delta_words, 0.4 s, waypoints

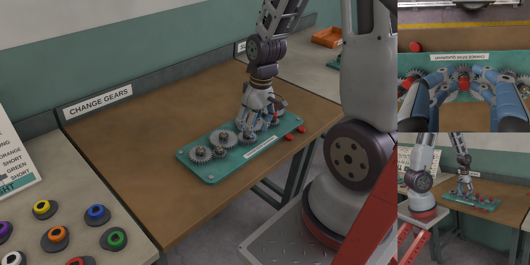R 164 536 694, 0 100 0, -75 0 -66, 31, tips 19 -24 146, 18 24 146, -18 19 145, -18 -17 145. Base. Camera 608, 0 62 78, 100 0 0

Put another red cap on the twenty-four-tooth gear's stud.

R right 1 down 4 away 1 open 1t500500500i500500500m500492497r500509497 B500500500
